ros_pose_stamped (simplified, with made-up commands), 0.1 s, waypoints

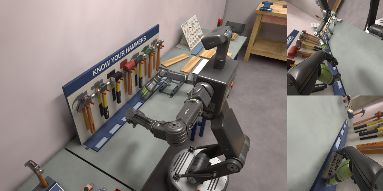R 571 -103 32, 49 2 -87, -1 100 1, 96, tips 15 -8 124, 21 104 125, 4 102 126, -13 95 122, -27 96 106. L 358 372 200, 34 0 -94, 0 100 0, 29, tips 15 -25 124, 24 -69 125, 6 -69 125, -9 -40 66, -21 -39 59. Base. Camera -203 1145 1186, 43 -66 -62, -85 -53 -2
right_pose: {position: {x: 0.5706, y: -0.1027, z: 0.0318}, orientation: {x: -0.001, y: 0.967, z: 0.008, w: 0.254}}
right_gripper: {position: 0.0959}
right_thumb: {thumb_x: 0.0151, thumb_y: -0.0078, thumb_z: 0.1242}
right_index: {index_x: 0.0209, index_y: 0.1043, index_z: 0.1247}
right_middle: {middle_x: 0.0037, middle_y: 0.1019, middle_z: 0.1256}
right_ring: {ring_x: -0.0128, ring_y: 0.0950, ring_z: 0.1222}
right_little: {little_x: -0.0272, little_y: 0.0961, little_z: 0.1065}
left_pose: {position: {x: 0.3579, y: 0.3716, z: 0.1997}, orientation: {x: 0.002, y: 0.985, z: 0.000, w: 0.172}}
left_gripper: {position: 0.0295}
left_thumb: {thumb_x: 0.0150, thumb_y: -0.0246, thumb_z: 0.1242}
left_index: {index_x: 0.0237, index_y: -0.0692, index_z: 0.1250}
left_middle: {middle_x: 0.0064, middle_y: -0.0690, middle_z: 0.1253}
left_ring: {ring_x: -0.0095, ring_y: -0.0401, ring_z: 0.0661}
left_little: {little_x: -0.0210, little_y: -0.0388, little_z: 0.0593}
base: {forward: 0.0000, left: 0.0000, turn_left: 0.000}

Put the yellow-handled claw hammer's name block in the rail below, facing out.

right_pose: {position: {x: 0.5701, y: -0.1022, z: 0.0276}, orientation: {x: -0.001, y: 0.981, z: 0.008, w: 0.194}}
right_gripper: {position: 0.0814}
right_thumb: {thumb_x: 0.0152, thumb_y: 0.0193, thumb_z: 0.1273}
right_index: {index_x: 0.0202, index_y: 0.0846, index_z: 0.1290}
right_middle: {middle_x: 0.0041, middle_y: 0.0906, middle_z: 0.1258}
right_ring: {ring_x: -0.0126, ring_y: 0.0943, ring_z: 0.1223}
right_little: {little_x: -0.0274, little_y: 0.0977, little_z: 0.1063}
left_pose: {position: {x: 0.3581, y: 0.3718, z: 0.1995}, orientation: {x: 0.002, y: 0.985, z: 0.000, w: 0.172}}
left_gripper: {position: 0.0289}
left_thumb: {thumb_x: 0.0151, thumb_y: -0.0240, thumb_z: 0.1242}
left_middle: {middle_x: 0.0064, middle_y: -0.0695, middle_z: 0.1253}
left_ring: {ring_x: -0.0095, ring_y: -0.0400, ring_z: 0.0660}
left_little: {little_x: -0.0212, little_y: -0.0389, little_z: 0.0594}
base: {forward: -0.0005, left: -0.0005, turn_left: 0.000}
